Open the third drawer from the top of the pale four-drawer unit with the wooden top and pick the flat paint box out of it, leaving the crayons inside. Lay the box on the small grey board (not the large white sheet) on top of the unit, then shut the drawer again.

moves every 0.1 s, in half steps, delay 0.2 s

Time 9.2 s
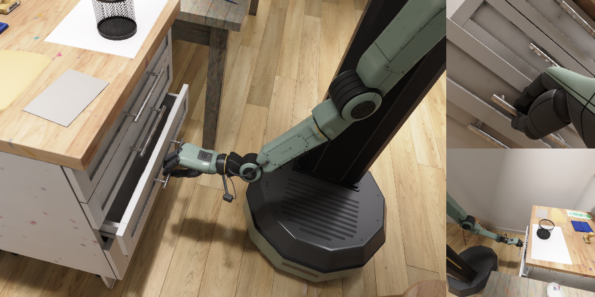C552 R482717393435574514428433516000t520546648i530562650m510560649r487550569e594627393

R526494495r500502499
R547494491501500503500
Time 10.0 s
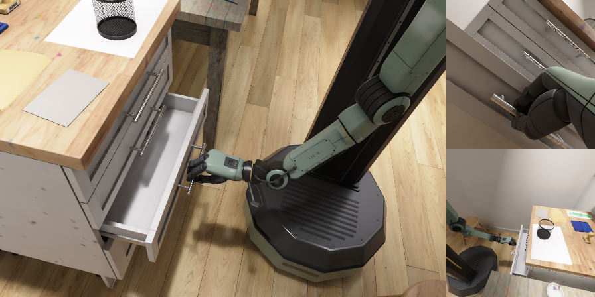C552 R503717388432571515430430515000t520546648i530563650m510560649r487552567e614631395

R592496479
R580494483501500505500
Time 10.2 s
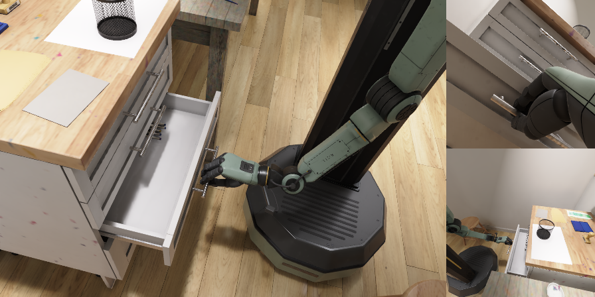C552 R514717386430569515432428515000t520546648i530563650m510560649r487552567e622632398

R569494486
R562496486500498504500
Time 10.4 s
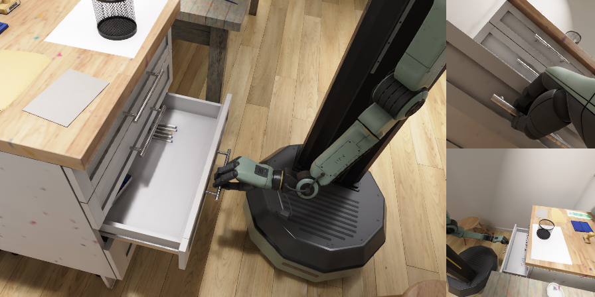C552 R523717384428568516434427515000t520546648i530563650m510560649r487552567e627631401

R558494489
R554494488501500503500
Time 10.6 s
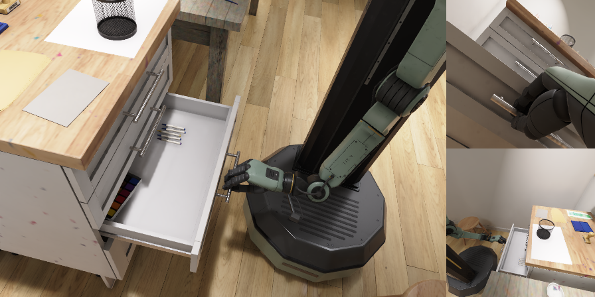C552 R532717382427566516436425515000t520546648i530563650m510560649r487552567e630631405

R548496490
R547496491501500503500
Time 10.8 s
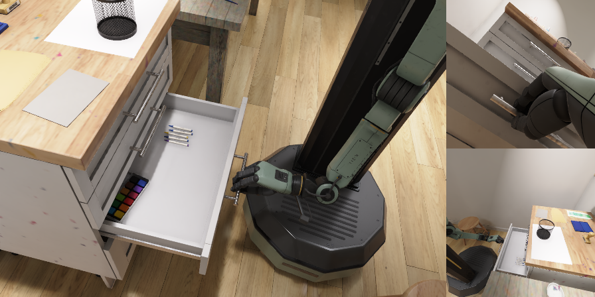C552 R538717380426565516436424515000t520546648i530563650m510560649r487552567e631631407

R547494491
R546494490501500503500t504527488i498488494
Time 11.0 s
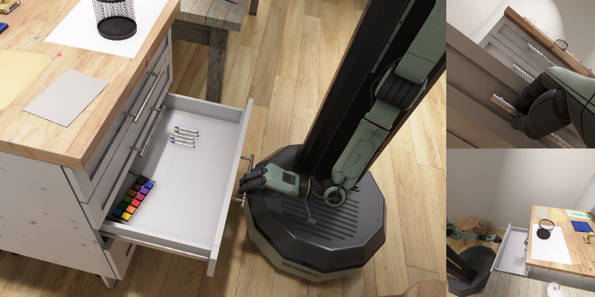C552 R541717380426565516437424515000t520547648i530563650m510560649r487552567e630631408

R545494492502500504500
R545496492
